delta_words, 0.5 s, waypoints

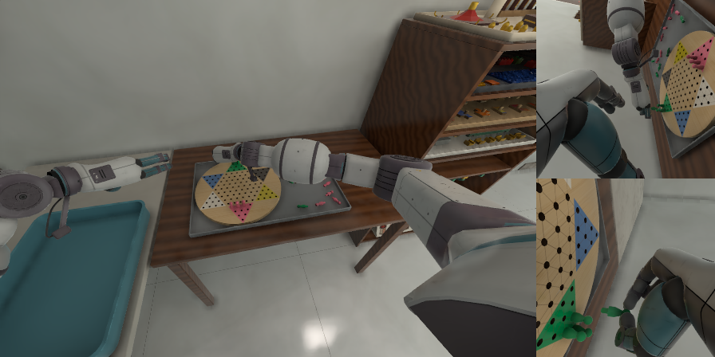R -184 573 708, -7 52 85, -100 -3 -7, 0, tips 24 44 134, 27 71 136, 9 56 78. L -373 418 422, -11 66 75, -92 22 -32, 119, tips 21 14 152, 30 -130 154, 6 -130 154. Base. Camera 685, 0 72 69, 100 0 0

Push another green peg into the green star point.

R right 1 down 18 near 1 tipnear 1 tipleft 3 open 1t500506498i501493497m500500500 L right 0 tipaway 0t500500500i500500500m500500500 B500500500
